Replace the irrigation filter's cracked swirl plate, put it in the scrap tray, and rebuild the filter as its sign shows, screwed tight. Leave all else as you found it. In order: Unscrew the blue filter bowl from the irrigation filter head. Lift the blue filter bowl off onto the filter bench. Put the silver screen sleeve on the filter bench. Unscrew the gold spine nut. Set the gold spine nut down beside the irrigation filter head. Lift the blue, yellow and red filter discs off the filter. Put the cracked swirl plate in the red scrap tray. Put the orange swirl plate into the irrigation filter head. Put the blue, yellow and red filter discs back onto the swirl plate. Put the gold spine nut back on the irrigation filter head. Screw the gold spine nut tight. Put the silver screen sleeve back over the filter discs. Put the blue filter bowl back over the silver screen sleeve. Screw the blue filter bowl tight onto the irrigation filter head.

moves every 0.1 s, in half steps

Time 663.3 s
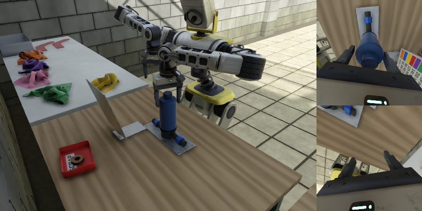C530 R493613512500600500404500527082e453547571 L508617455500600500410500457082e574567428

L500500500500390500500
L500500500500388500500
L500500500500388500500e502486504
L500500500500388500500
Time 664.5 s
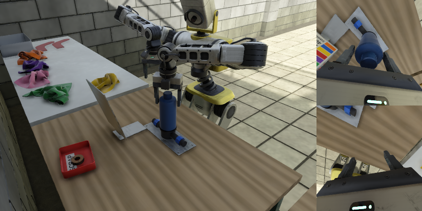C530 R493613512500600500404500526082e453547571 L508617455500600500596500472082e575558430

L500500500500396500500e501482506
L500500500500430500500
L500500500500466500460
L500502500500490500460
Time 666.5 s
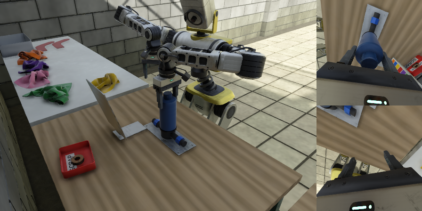C530 R493613512500600500404500526082e453547571 L508618455500600500418500443071e574566428

L500500500500612502500e498510498
L500500500500612502500
L500500500500612500500
L500500500500612500500e500508498
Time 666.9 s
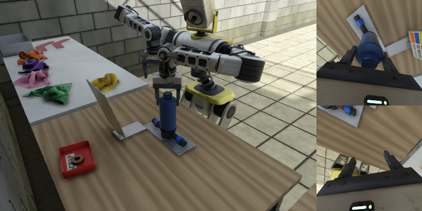C530 R493613512500600500404500527082e453547571 L508618455500600500403500524071e574569427

L500500500500612500500
L500500500500612500500
L500500500500614500500e500508498
L500500500500614500500
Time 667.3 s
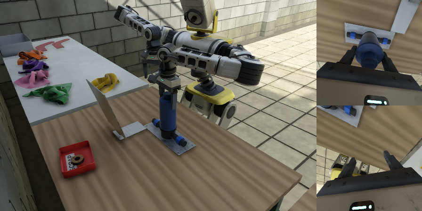C530 R493613512500600500404500526082e453547571 L508618455500600500454500589071e573571427

L500500500500604500500
L500500500500564500500
L500500500500524500500
hold
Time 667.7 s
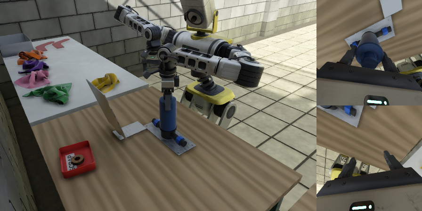C530 R493613512500600500404500526082e453547571 L508618455500600500503500600071e573573427

hold
L500500500500498500511
L500500500500488500500
L500500500500448500500e504492500
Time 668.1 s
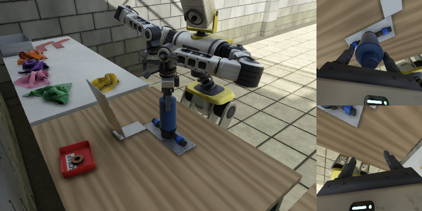C530 R493613512500600500404500526082e453547571 L508618455500600500500500600082e573573427

L500500500500406500500
L500500500500388500500e504484502
L500500500500384500500
L500500500500384500500
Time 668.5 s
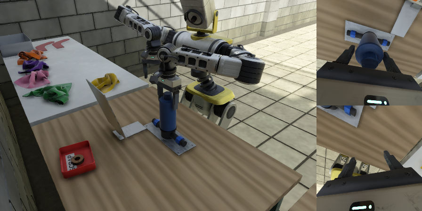C530 R493613512500600500404500526082e453547571 L508618455500600500429500571082e574570427

L500500500500384500500
L500500500500384500500e504486502
L500500500500384500500
L500500502500384500500
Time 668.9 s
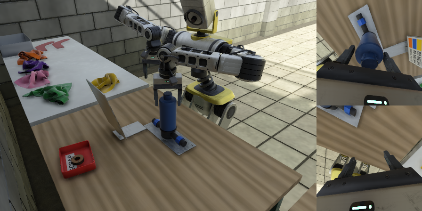C530 R493613512500600500404500526082e453547571 L508618455500600500400500491082e574568428

L500500500500384500500e502488502
L500500500500384500500
L500500500500382500500
L500500500500382500500e504486502
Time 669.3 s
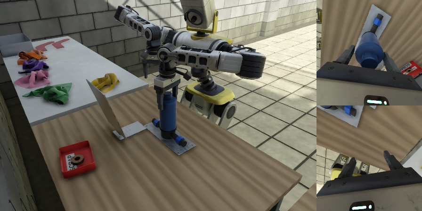C530 R493613512500600500404500527082e453547571 L508618455500600500444500417082e574566428

L500500500500384500500
L500498500500384500500
L500500500500384500500e504484504
L500500500500384500500
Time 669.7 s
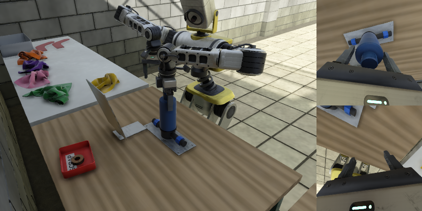C530 R493613512500600500404500526082e453547571 L508618455500600500529500404082e575562429

L500500500500384500500
L500500500500382502500e504486504
L500500500500382502500
L502500500500384500500
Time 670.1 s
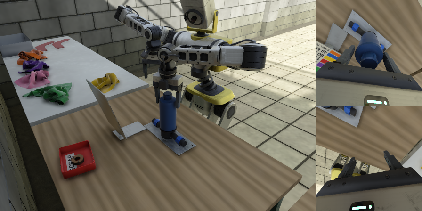C530 R493613512500600500404500526082e453547571 L508618455500600500592500462082e575560430

L500500500500384500500e501484506
L500500500500384500500
L500498500502390500500
L500500500500426500500e502486504
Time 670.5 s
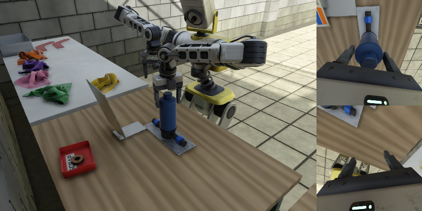C530 R493613512500600500404500526082e453547571 L508618455500600500589500545082e575557431

L500500500500466500460
L500500502500490500460
L500500500500506500460
L502500500500548500490
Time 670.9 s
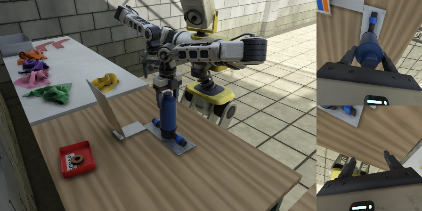C530 R493613512500600500404500527082e453547571 L508618455500600500582500557070e575555431

L502500500500588500490
L502500500500606500490e501514494
L500500500500608500500
L500500500500608500500
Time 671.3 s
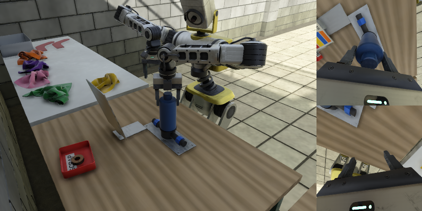C530 R493613512500600500404500526082e453547571 L508618455500600500599500487070e575559430

L500500500500608500500e500512496
L500500500500610500500
L500500500500610500500
L500500500500608500500e500510496
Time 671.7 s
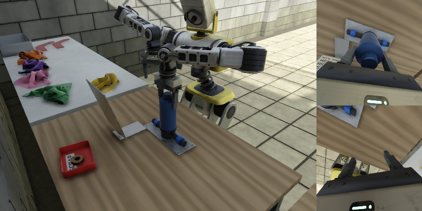C530 R493613512500600500404500526082e453547571 L508618455500600500558500418070e575562429

L500500500500608500500
L500500500500608500500
L500500500500608500500e502510496
L500500500500608500500
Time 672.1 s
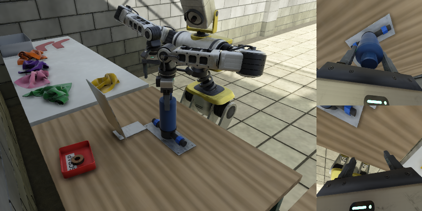C530 R493613512500600500404500526082e453547571 L508618455500600500480500402070e575564428

L500500500500610500500
L500500500500610500500e500508498
L500500500500608500500
L500500500500608500500
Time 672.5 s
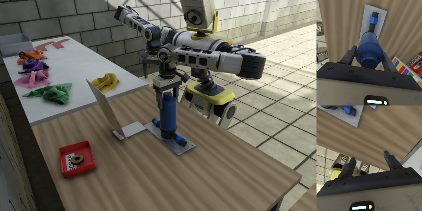C530 R493613512500600500404500526082e453547571 L508618455500600500414500448070e574567428

L500500500500608500500e498510498
L500500500500608500500
L500500500500606500500
L502500500500592500500e500508498
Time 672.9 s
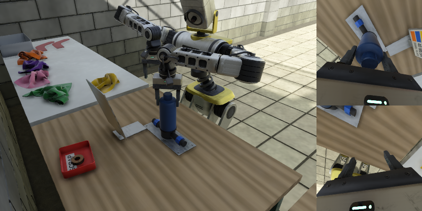C530 R493613512500600500404500526082e453547571 L508618455500600500404500527070e574570427

L502500500500574500500
L502500500500568500500
L500500500500568500500e500500500
L502500500500568500500
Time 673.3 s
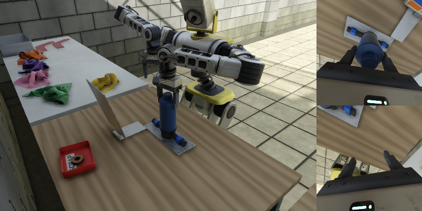C530 R493613512500600500404500527082e453547571 L508618455500600500431500572070e574570427

L502500500500568500500
L502500502500578500490
L502500500500574500490
L500500500500550500490
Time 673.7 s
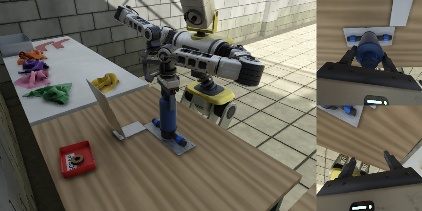C530 R493613512500600500404500526082e453547571 L508618455500600500463500593071e574572427

hold
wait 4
L502500500500512500525
hold
hold
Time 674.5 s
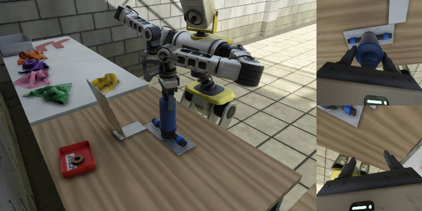C530 R493613512500600500404500526082e453547571 L508618455500600500473500596071e573572427

hold
hold
hold
hold
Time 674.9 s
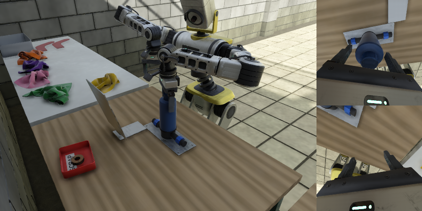C530 R493613512500600500404500526082e453547571 L508618455500600500478500597096e573572427

hold
L500488500500502500500
L500468500
L502456502e500478504
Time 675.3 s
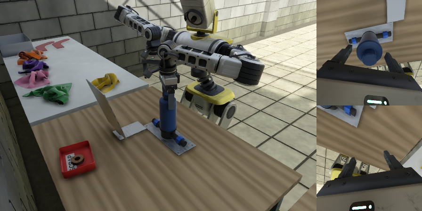C530 R493613512500600500404500526082e453547571 L508615455500600500479500598096e573571427

L504460504e502476504
L517462508
L538462518500498500500
L559458530
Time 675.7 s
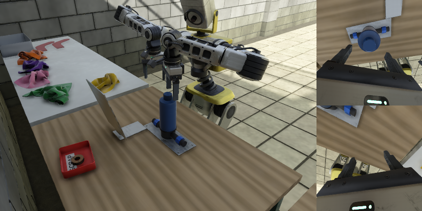C530 R493613512500600500404500526082e453547571 L514605458500600500478500598096e576567428

L573456537500498500500
L579458538
L579460538500496498500e550480505
L567464535e544478506
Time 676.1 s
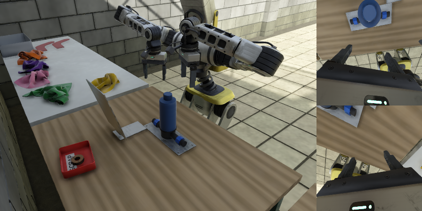C530 R493613512500600500404500526082e453547571 L529597466500600500477500597096e586563428

L552472527
L531484515
L514494505
hold
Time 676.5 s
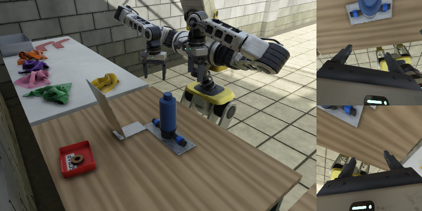C530 R493613512500600500404500526082e453547571 L536593469500600500476500597096e591561429

hold
hold
hold
hold
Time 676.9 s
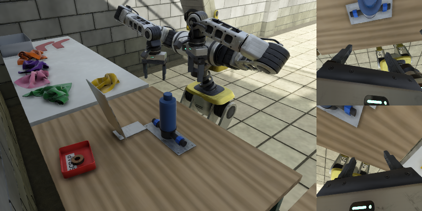C530 R493613512500600500404500526082e453547571 L536593469500600500476500597096e591561429

hold
hold
hold
hold
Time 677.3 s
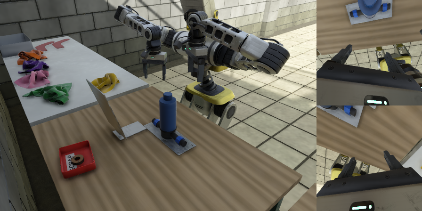C530 R493613512500600500404500526082e453547571 L536593469500600500476500597096e591561429

done
